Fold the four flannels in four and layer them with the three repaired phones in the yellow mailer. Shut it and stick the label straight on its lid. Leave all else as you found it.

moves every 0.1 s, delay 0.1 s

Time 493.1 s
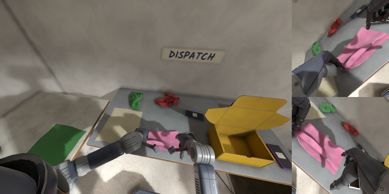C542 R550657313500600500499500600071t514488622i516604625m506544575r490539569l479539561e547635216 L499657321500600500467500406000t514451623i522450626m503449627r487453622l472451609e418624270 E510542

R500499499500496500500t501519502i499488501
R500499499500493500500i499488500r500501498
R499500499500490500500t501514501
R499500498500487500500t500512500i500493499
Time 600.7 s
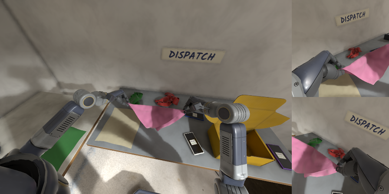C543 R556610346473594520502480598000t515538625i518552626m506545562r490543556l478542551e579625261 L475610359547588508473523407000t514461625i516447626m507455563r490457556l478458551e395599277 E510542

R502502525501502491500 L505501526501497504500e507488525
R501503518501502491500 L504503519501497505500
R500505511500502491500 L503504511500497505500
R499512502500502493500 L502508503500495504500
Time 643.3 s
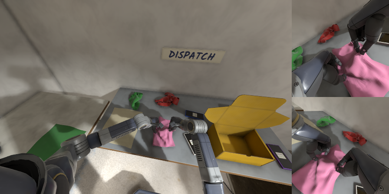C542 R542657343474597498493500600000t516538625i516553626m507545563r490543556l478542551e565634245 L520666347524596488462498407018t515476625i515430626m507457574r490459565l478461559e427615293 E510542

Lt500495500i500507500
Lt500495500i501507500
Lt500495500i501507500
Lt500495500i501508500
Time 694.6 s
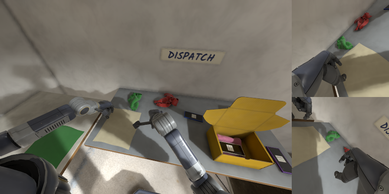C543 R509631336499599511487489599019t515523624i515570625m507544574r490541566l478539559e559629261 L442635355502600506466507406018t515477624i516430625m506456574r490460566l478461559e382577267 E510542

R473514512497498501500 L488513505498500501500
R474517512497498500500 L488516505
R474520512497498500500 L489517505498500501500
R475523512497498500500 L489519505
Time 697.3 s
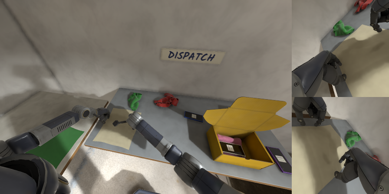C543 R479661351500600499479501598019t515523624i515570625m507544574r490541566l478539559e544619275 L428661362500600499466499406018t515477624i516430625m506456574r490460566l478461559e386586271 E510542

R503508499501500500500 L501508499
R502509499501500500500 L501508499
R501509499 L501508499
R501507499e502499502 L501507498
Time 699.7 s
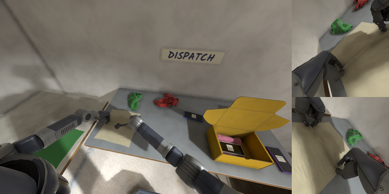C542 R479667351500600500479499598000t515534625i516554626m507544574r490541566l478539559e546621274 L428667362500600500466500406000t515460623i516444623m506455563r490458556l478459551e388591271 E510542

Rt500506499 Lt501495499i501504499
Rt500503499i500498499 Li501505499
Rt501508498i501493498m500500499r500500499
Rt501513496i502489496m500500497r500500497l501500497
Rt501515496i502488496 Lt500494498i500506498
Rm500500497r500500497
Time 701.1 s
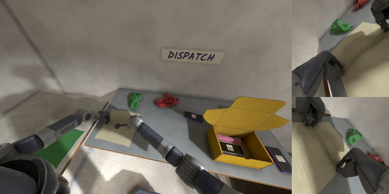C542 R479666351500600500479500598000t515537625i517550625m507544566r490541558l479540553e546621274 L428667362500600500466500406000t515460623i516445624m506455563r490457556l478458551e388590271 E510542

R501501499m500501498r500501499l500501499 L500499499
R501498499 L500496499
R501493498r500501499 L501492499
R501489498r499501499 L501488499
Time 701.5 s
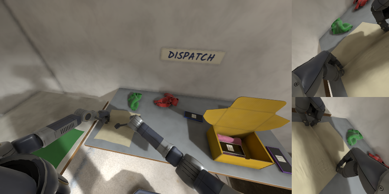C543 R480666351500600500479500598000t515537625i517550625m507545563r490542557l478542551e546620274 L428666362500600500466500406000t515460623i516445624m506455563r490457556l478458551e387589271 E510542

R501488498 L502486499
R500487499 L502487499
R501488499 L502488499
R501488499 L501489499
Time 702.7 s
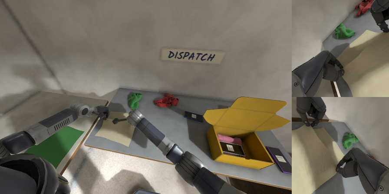C543 R479655351500600500479500598000t515537625i517550625m507545563r489543556l478542551e546619276 L429655362500600500466500406000t515460623i516445624m506455563r490457556l478458551e385584270 E510542

hold
R501497499 L501497499
R501494499 L501493499
R501490499501500500500 L501490499
R501488499 L500488498e498492501
R501485499501500500500 L500485498e497490500
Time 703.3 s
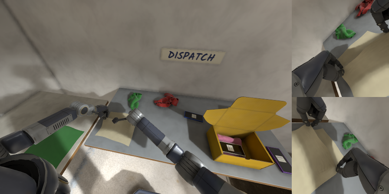C543 R479652351500600501479499598000t515537625i517550625m507545563r489543556l478542551e546618276 L429652362500600500466500406000t515460623i516445624m506455563r490457556l478458551e384581270 E510542

R501483498502500500500 L501483499e498491501
R501482498 L501482499e498491501
R502481499501500499500 L501481499
R502480499502500499500 L501480499
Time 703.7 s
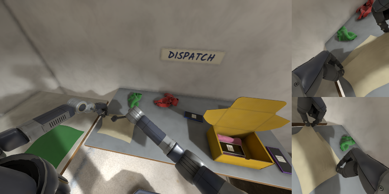C543 R480646351500600503479498598000t515537625i517550625m507545563r489543556l478542551e546618277 L429646362500600500466500406000t515460623i516445624m506455563r490457556l478458551e384578270 E510542

R502481498 L501480499
R502480497503501500500 L502480498500502500500
R502479496504503500500 L502479499500503500500
R501479493504504500500 L503479500500504500500e499489503
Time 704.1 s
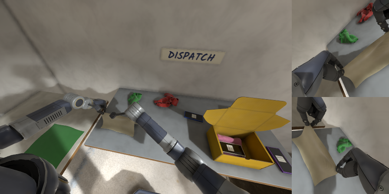C543 R480636350501600507480494598000t515537625i517550625m507545563r489543556l478542551e545616279 L429636362500600500464500407000t515460623i516445624m506455563r490457556l478458551e382573269 E510542

R501480490504504499500 L505479500500505500500e500489505
R502482487504505499500 L506481500500506500500e500491504
R502484486505505500500 L507484501500506500500e501495505
R502488484504505500500 L508488501500507500500e502499506
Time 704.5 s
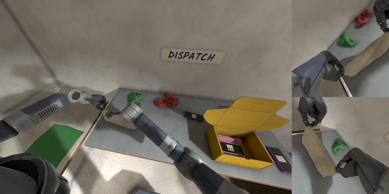C543 R481628347502599512486488598000t515537625i517550625m507545563r489543556l478542551e544616279 L431628362500600500458500409000t515460623i516445624m506455563r490457556l478458551e382569270 E510542

R502492483504507500500 L509491501500509500500e502502505
R503494481504508501500 L511493500500511500500e503503507
R504495479503508501500 L514495500500512500500e504504509
R503496478503508501500 L515496500500512500500e505504511
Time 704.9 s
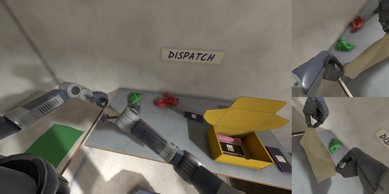C543 R482624339503598519498481598000t515537625i517550625m507545563r489543556l478542551e543619275 L435624363500600500444500417000t515460623i516445624m506455563r490457556l478458551e384570274 E510542

R503497478503508501500 L517497500500513500500e506505512
R502499478503509501500 L517498499500513500500e506504512
R501500478503510501500 L518499498500513500500
R500501478504510501500 L518501498500513500500
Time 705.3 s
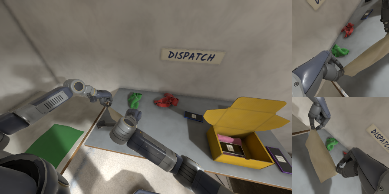C543 R482624331503597523509477597000t515537625i517550625m507545563r489543556l478542551e542621273 L441624363500600500431500428000t515460623i516445624m506455563r490457556l478458551e385571278 E510542

R500502478504510502500 L519501498501514500500
R500503479504510502500 L520501497501514500500
R500502480503509502500 L520502497500513500500
R499502482502509502500 L520502497500513500500
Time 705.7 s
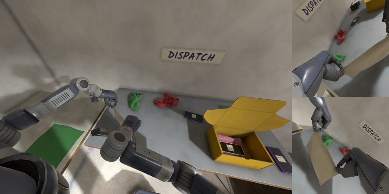C543 R482624323504596528525472593000t515537625i517550625m507545563r489543556l478542551e540623269 L449624363500600500417500444000t515460623i516445624m506455563r490457556l478458551e389574283 E510542

R499503484502509502500 L519502497500512500500e509502513
R500503486502508502500 L518502497500511500500e509500513
R500502488502507502500 L516502497500510500500
R499501490501506501500e492503491 L515501497500508500500
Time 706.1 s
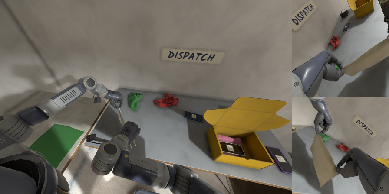C543 R482626316505595530538470588000t515537625i517550625m507545563r489543556l478542551e537623266 L457626362500600500408500460000t515460623i516445624m506455563r490457556l478458551e392575289 E510542

R499502492501505501500e491505486 L513501497500507500500
R500502493501504501500e493505487 L509501498500505500500
R501501495e496503491 L507500498500504500500
R501500497500501500500
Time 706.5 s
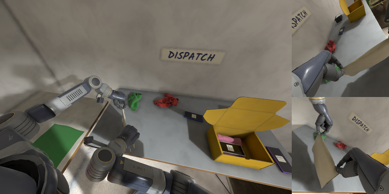C543 R481627313506595532545469584000t515537625i517550625m507545563r489543556l478542551e534625262 L463627362500600500404500470000t515460623i516445624m506455563r490457556l478458551e395576292 E510542

L502500499
L501500499
hold
hold
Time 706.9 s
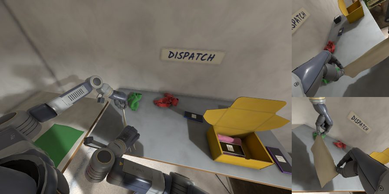C543 R481627312506595532546469583000t515537625i517550625m507545563r489543556l478542551e533625261 L464627361500600500404500472000t515460623i516445624m506455563r490457556l478458551e396576293 E510542

hold
hold
hold
hold
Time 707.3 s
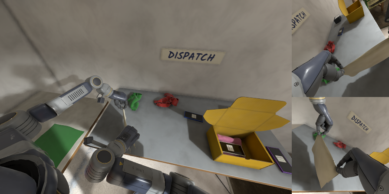C543 R481627312506595532546469583000t515537625i517550625m507545563r489543556l478542551e533625261 L464627361500600500404500472000t515460623i516445624m506455563r490457556l478458551e396576293 E510542

hold
hold
hold
R503501500 L504500500
R507502501e503505494 L507502501
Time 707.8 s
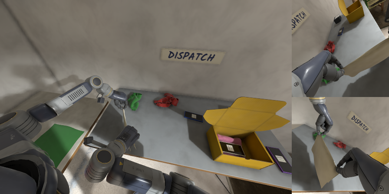C543 R482627312506595532546469583000t515537625i517550625m507545563r489543556l478542551e533625261 L464627362500600500404500472000t515460623i516445624m506455563r490457556l478458551e396576293 E510542

R511504502e505507489 L511504502501500499500
R514506503500500499500e508507490 L513505503
R516507504 L516507504501500499500
R518508505500500499500 L519509505501500498500
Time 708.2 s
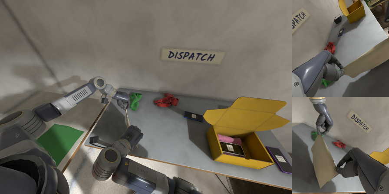C543 R486629314507595531546469583000t515537625i517550625m507545563r489543556l478542551e536628257 L468629363501600501404501472000t515460623i516445624m506455563r490457556l478458551e398577295 E510542

R520509506499500498500 L520509506501500498500
R521510506 L520509506501500498500
R522510506498500498500 L521509506501500497500e513506510
R521510507497500498500 L521509506501500497500
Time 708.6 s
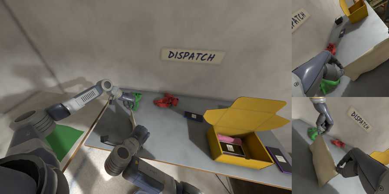C543 R496634317509595529545470584000t515537625i517550625m507545563r489543556l478542551e543631253 L478634367505600502404505472000t515460623i516445624m506455563r490457556l478458551e404582300 E510542

R521510507497501498500 L521510506502500498500
R521510506497501499500 L521511506502500498500
R520512506497501498500 L520511506501500497500
R519513506498501498500 L519512506501500496500
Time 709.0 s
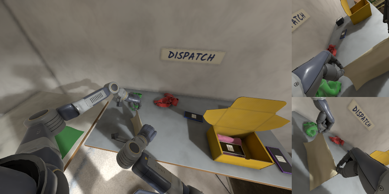C543 R504638320512596525545472585000t515537625i517550625m507545563r489543556l478542551e546633251 L486639370508600503404509473000t515460623i516445624m506455563r490457556l478458551e408584303 E510542

R519514506498502498500 L518513505502500497500
R519514505498502497500 L518514505502500497500
R518514505498502497500 L518514505502500496500e514509505
R518515506498502498500 L518515505502500496500e515509505
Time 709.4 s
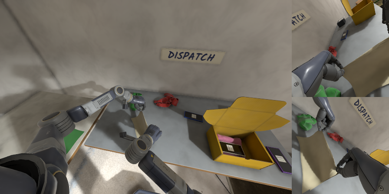C543 R512645323516596521546473585000t515537625i517550625m507545563r489543556l478542551e550634247 L494645373514599505405514473000t515460623i516445624m506455563r490457556l478458551e415590305 E510542

R518516506498502498500 L518515505502500497500e517512504
R518515505499503498500 L518515505501500497500e518513503
R518515505499504497500 L517515505501500496500e518512503
R517515505498504497500 L518514505502499496500
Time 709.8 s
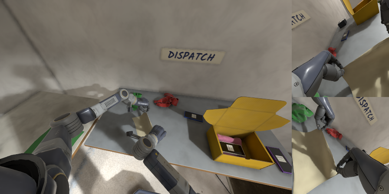C543 R521653327521596517549474583000t515537625i517550625m507545563r489543556l478542551e552635244 L503653376520598507406521473000t515460623i516445624m506455563r490457556l478458551e423595307 E510542

R517515505498504497500 L518514505502499496500
R518515505499504497500 L517514505502500496500
R517513506499503497500 L517513505502500495500
R517511505499503497500 L516512504502500495500
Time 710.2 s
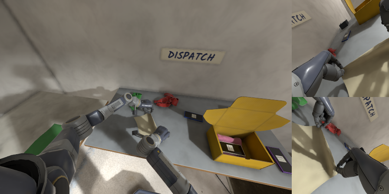C543 R527659329526596514552474581000t515537625i517550625m507545563r489543556l478542551e553635244 L510658378525596509407526473000t515460623i516445624m506455563r490457556l478458551e429599307 E510542

R515510504500503497500 L514510503502500496500
R512509503500502497500 L513508503502500496500
R510506503500501497500 L510506502502500497500
R507504502500501498500 L507504501
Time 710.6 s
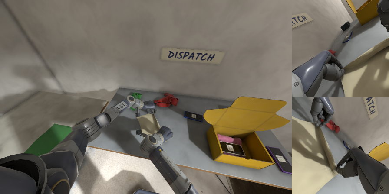C543 R534663331531594512554472580000t515537625i517550625m507545563r489543556l478542551e553635244 L516663380531594512409533474000t515460623i516445624m506455563r490457556l478458551e438604307 E510542

R504502500
L501499499500500499500
hold
L500499499
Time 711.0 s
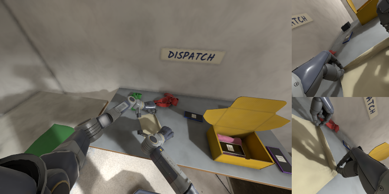C543 R535664332532594512554472579000t515537625i517550625m507545563r489543556l478542551e554635243 L517664381532594512410534474000t515460623i516445624m506455563r490457556l478458551e439604307 E510542

hold
Rt501514496 Li501505498
Rt501506498i501496498m500499502r500500502l500499501 L501499499t500501500i500499500m500500502r500501502l500501501
R501500500500500499500t501492500i499512501m500499506r500499503l501497503 Lt500512501i499489501m500501504r500501503l501502506
R502500500t500483499i498522500m500499510r501498508l501498507 L502499500501500499500t500520501i499482501m500501510r500502508l501502505
R502500500501500499500t500481500i498524500m500500509r500499505 L502500500t500519501i499483501m500501506r500501505l500501504
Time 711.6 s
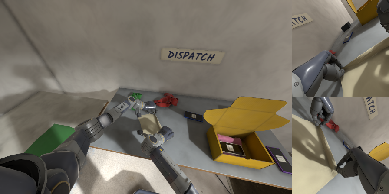C543 R535664332533594512554471579000t515535625i517555625m507544567r490542558l478540553e554635244 L517664381533594512410535475002t515465624i516439625m506456565r490458558l479460554e440604307 E510542

R502500499501500499500t500487500i499515500l500500505 L502500499500500499500l500500502
R502500499r500500502l500500502 L502500498500500498500m500500502r500500502l500500502
R502500499500500499500r500500502 L502500498m500500504
Rt500497500r500500502l501500501 L501500499t500502500r500500502l500500502
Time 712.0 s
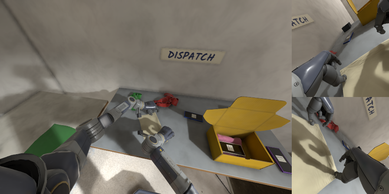C543 R536664332534593513553470579023t515521624i515574626m507544574r490541563l478539559e554635243 L518664382535593512411537475023t515479624i515426625m506457571r490459563l478461557e441605307 E510542

R501501500500500499500r500500502 L501501499501500500500r500500502
Lt500502501
Rt500497500r500499501 Lr500501501l501500501
Lt500503501r500501501
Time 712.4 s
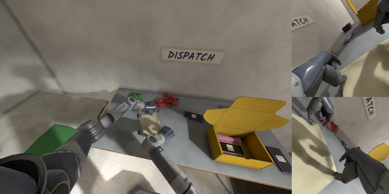C542 R536664333535593512553470579024t515520624i515574626m507544574r490541566l479539560e554635244 L519664382535593513411537475024t515480624i515425625m506457574r490459566l478461559e441605307 E510542

R501500499 L500500499
R501496499500500501500 L500496499499500501500
R501490499500499502500 L501491499499499502500
R500483499499499503500t500499500 L501483499499499503500
R500479499498499505500t500501500 L500478499498499504500t500499499e491483508
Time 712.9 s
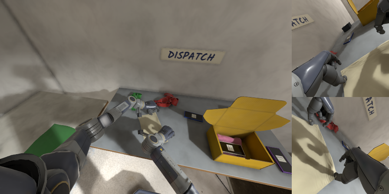C543 R536662332533593512553471579026t515518624i515574626m507544574r490540566l479539560e554635243 L518662381533593512410535474026t515482625i515425625m506457575r490460566l479461559e440604307 E510542

R500477499497498506500 L499476499497498506500
R501477499497497506500 L499477498497497507500
R501479499498495505500t500501500 L496480497498495505500t500499500
R501482499498493504500 L491482497498492504500
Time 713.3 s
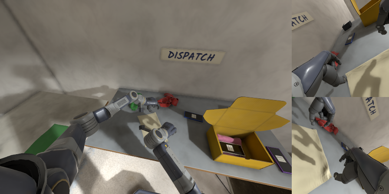C543 R536652332524597509552479583026t515518624i515574626m507544574r490540566l479539560e554635245 L518652381524597509408526469025t515481624i515425625m506457575r490460566l479461559e434595311 E510542

R501485499498491504500 L484484495498490504500
R501485499499491504500 L478484493498490503500
R502486499499491503500 L473486491498490503500e471481496
R502487499498491503500 L469487490498490503500e469478494
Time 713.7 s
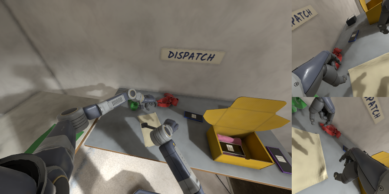C543 R536646332518598509543484589025t515519624i515574626m507544574r490540566l479539560e554635244 L511646380519598510412521457024t515481624i515425625m506457575r490460566l479461559e425590310 E510542

R502489499498491504500 L468489489498490504500
R503490499499491504500 L468490487498490504500
R503491499499491503500 L471491485497490503500
R503492498498491503500 L474492485497490503500
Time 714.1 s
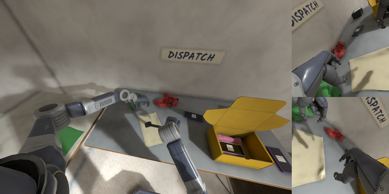C543 R536641332512599509531488594025t515519624i515574626m507544574r490540566l479539560e555635244 L497641375512599510419515444024t515480624i515425625m506457575r490460566l479461559e412580306 E510542

R502493499498491504500 L479493484498490504500
R503495500498490504500 L484495482498490504500e486479493
R504496502498488503500 L489496480497488503500
R504497504498486502500 L492497478497486502500
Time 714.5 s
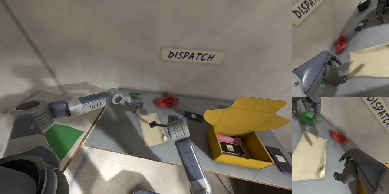C543 R537638332505600507515493599025t515519624i515574626m507544574r490540566l479539560e556635245 L486639367505600507429508430024t515480624i515425625m506457575r490460566l479461559e402570301 E510542

R505498509498486501500 L493498476497485501500
R506499513497486501500 L493498474497485501500
R506498516497486501500 L493497473497485501500e493504492
R507498518498486501500 L494498473497486501500e494504493
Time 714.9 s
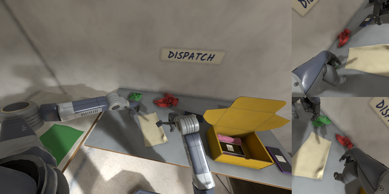C543 R539638337502600503494497600025t515519624i515574626m507544574r490540566l479539560e558633251 L482638357502600504446504416024t515480624i515425625m506457575r490460566l479461559e398571297 E510542

R507498517499487501500 L495499475498488501500e497505495
R506499514499490501500 L496499477498489501500
R505499511499493501500 L498499482498492501500
R503499507499494501500 L498499487499494501500
